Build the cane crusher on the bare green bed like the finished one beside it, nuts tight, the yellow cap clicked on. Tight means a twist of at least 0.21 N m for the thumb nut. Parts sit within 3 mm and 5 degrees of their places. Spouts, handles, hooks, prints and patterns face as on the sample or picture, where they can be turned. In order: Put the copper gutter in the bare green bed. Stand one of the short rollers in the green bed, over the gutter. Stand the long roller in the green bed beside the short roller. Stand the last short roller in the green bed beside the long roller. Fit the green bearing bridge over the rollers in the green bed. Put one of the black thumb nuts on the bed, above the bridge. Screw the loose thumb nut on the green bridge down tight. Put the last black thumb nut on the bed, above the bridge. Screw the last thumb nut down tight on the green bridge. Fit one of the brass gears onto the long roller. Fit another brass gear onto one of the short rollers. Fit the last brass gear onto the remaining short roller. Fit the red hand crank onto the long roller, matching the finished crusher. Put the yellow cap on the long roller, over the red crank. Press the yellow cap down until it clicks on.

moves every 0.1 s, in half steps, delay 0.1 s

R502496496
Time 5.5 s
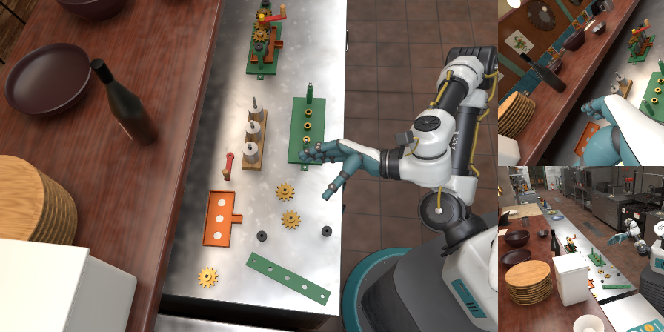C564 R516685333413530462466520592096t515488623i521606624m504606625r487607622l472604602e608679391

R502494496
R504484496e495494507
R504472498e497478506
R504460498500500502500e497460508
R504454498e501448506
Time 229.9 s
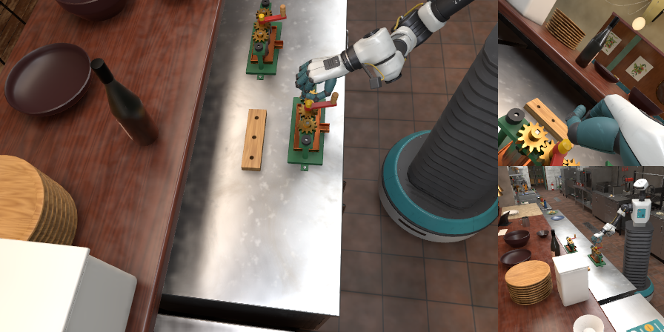C564 R520723412463593496408463489000t532556585i517552626m506545584r489541580l475540577e604728471

Rt490489498i500496499m501498493l503498487
Rt496497497i500495499m501500495r500500494l501500495
R502502498t497498498i500498499m500500496r500500495l500500496
R502508498i500499500
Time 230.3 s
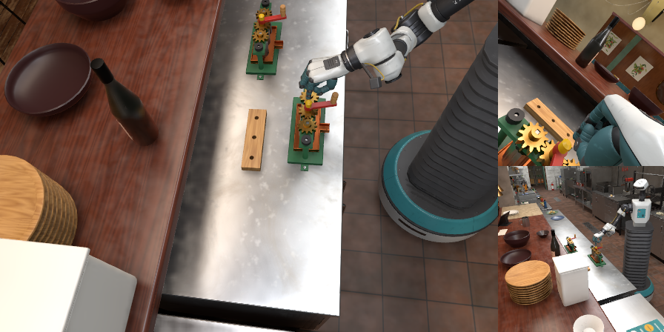C564 R520723412463593496408463489000t522545581i517547624m506544575r490540567l478539561e604728471

R504514500t499499499
R504514500
R504514500
R504512498
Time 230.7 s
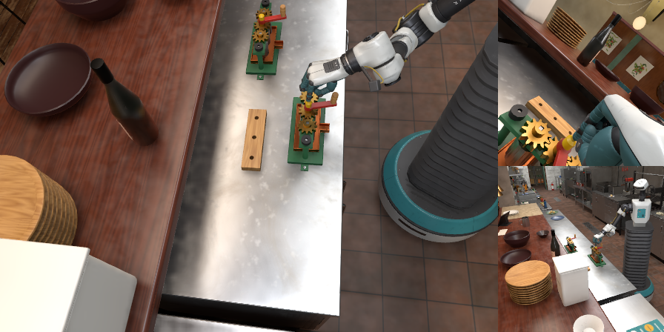C564 R520726412463593496408463489000t521544580i517548625m506543575r490540566l478539560e606729471

R504512500
R504518500
R502522500
R502526500
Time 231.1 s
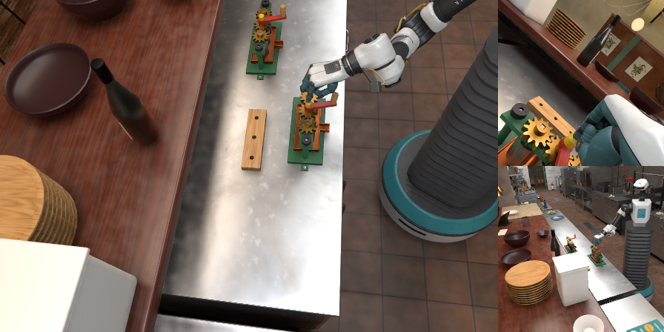C564 R520727412461592495409461489000t521544580i517551625m506543575r490540566l478539560e607730471

R502526500
hold
Ri501496499
Ri501495499
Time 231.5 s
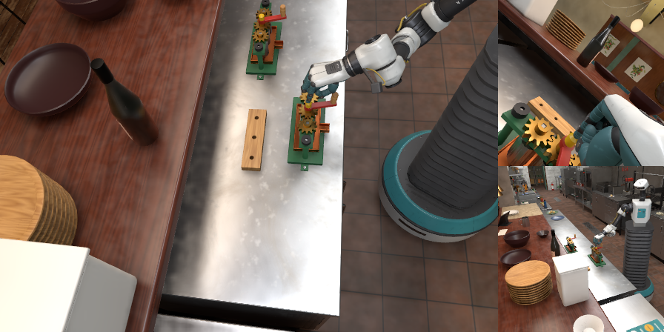C564 R521727412461592495409460489000t521544580i517551626m506543575r490540566l478539560e607730472

Ri501494498
R498524498i501493498
R494518499i501494498
R492510499i501493498
R490496499i501494498
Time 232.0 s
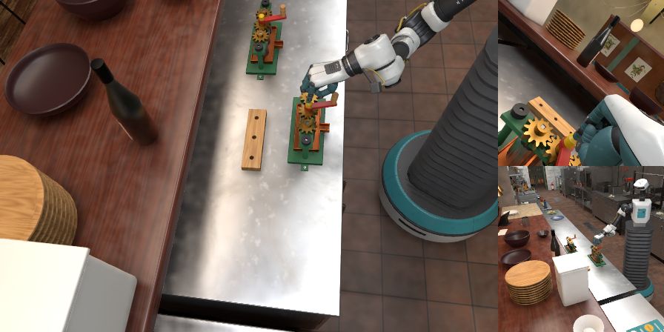C564 R520727412461592495409461489000t521544580i517547624m506543575r490540566l478539560e606729472

R494480499
R504466500
R519454504i500499500
R539448512i500502501
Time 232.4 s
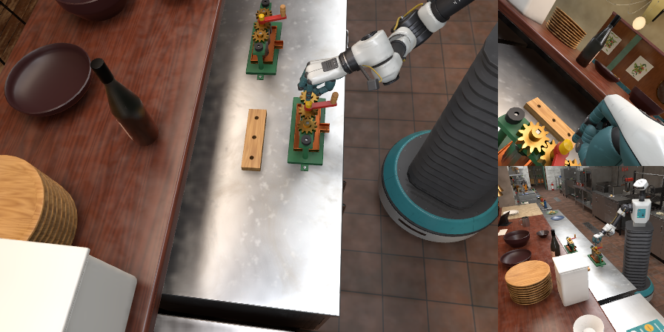C564 R520722412463593496408463489000t521544580i518544623m506543575r490540566l478539560e604728471

R554444518
R556446520
R550454517i499502501
R536468512
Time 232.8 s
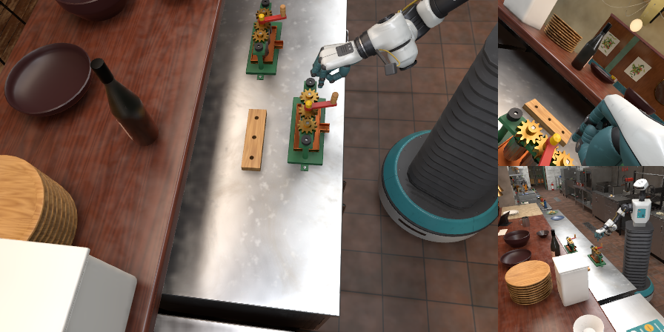C564 R531712416462593496408462489000t521544580i517547624m506543575r490540566l478539560e602726476

R525480505
R512488501
hold
R502496498
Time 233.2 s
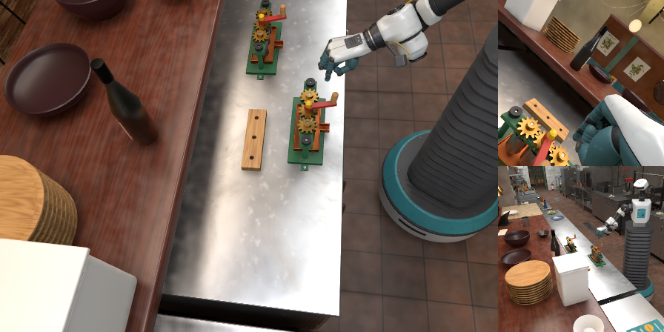C564 R533710417463593496408463489000t521544580i517548624m506543575r490540566l478539560e602725477

hold
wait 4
R504498496
hold
hold
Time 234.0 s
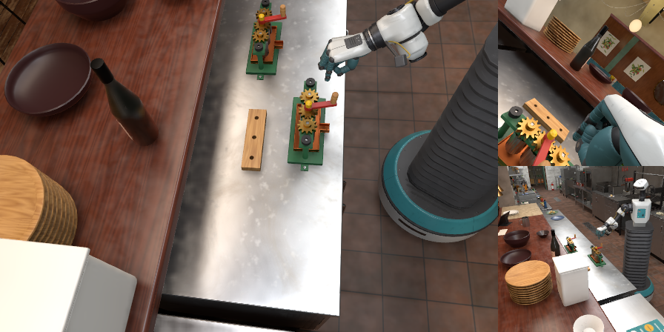C564 R533710417463593496408463489000t521544580i517548624m506543575r490540566l478539560e602726476

hold
Ri500501500
Rt500501508i499509503m500500504r500500501
Rt498492529i499528505m499502520r500499513l501498505
Rt496468542i500544502m498522541r499507537l501501526
